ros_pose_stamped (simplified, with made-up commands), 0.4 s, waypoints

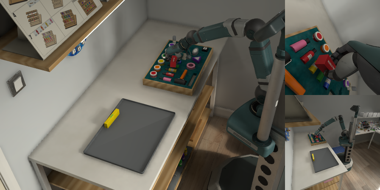R 609 109 121, 18 -24 -95, 84 54 2, 28, tips 16 26 124, 22 67 125, 4 70 126. Base. Camera -615 1258 1338, 60 -45 -66, -63 -77 -6
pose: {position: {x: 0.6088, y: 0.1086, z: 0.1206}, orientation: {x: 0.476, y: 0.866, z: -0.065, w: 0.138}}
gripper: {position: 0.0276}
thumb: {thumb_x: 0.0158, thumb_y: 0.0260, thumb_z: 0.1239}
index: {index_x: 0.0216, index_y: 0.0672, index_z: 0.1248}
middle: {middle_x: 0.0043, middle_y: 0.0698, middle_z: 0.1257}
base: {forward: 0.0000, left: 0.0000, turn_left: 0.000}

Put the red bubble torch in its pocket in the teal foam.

pose: {position: {x: 0.6605, y: -0.0235, z: 0.1170}, orientation: {x: 0.569, y: 0.807, z: -0.079, w: 0.134}}
gripper: {position: 0.0128}
thumb: {thumb_x: 0.0167, thumb_y: 0.0430, thumb_z: 0.1190}
index: {index_x: 0.0210, index_y: 0.0568, index_z: 0.1218}
middle: {middle_x: 0.0046, middle_y: 0.0612, middle_z: 0.1227}
